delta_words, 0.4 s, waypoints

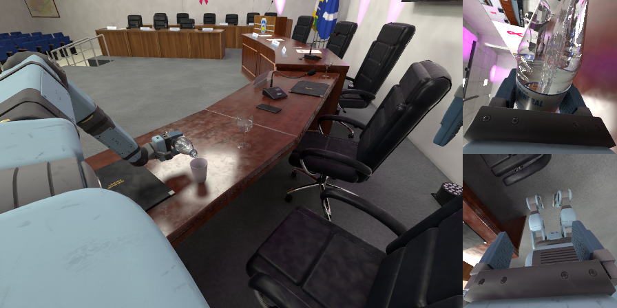R 264 111 165, 0 100 0, 59 0 -81, 94. L -215 474 783, 77 0 63, 1 100 -2, 61. Camera 1457, 0 57 82, 100 0 0

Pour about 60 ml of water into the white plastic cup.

R right 0 L down 8 near 1 tipnear 3 tipright 3 close 10
